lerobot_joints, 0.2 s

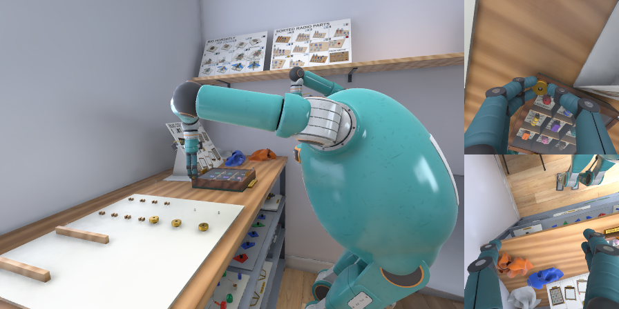R joints 143 116 -83 129 124 -110 -42, 291 -359 245, 0 0 -100, 0 100 0, 126, tips 0 -75 146, 12 74 147, -12 74 147. L joints 119 50 -92 81 -75 79 -3, 574 117 60, 0 -1 -100, 56 -83 1, 14, tips 0 16 144, 12 -15 146, -12 -16 146. Torso joints 414. Base. Camera -43 822 299, 51 -84 -17, -86 -52 -3
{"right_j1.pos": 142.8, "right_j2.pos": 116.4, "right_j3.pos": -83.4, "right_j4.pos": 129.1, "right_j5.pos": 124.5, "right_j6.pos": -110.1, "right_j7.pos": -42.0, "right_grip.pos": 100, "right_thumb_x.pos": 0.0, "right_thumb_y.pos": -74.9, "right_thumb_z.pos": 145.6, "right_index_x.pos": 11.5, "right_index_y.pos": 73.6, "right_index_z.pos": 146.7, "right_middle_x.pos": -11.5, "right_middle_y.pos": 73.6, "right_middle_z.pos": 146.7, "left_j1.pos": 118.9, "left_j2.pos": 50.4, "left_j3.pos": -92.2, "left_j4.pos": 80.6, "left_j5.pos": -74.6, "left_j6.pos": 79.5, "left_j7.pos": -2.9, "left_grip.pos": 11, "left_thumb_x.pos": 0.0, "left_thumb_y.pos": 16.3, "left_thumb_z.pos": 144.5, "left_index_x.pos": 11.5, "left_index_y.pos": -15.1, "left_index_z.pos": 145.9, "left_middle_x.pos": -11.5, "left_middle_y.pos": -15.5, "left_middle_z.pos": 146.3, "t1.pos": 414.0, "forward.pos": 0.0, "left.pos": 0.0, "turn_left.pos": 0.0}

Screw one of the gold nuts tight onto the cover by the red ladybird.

{"right_j1.pos": 142.9, "right_j2.pos": 116.4, "right_j3.pos": -83.3, "right_j4.pos": 129.2, "right_j5.pos": 124.5, "right_j6.pos": -110.1, "right_j7.pos": -41.9, "right_grip.pos": 100, "right_thumb_x.pos": 0.0, "right_thumb_y.pos": -74.9, "right_thumb_z.pos": 145.6, "right_index_x.pos": 11.5, "right_index_y.pos": 73.6, "right_index_z.pos": 146.8, "right_middle_x.pos": -11.5, "right_middle_y.pos": 73.6, "right_middle_z.pos": 146.8, "left_j1.pos": 117.3, "left_j2.pos": 51.0, "left_j3.pos": -89.4, "left_j4.pos": 81.4, "left_j5.pos": -76.3, "left_j6.pos": 80.6, "left_j7.pos": -28.8, "left_grip.pos": 0, "left_thumb_x.pos": 0.0, "left_thumb_y.pos": -12.9, "left_thumb_z.pos": 128.1, "left_index_x.pos": 11.5, "left_index_y.pos": 8.0, "left_index_z.pos": 134.8, "left_middle_x.pos": -11.5, "left_middle_y.pos": 8.6, "left_middle_z.pos": 134.9, "t1.pos": 414.0, "forward.pos": -0.1, "left.pos": 0.1, "turn_left.pos": 0.0}
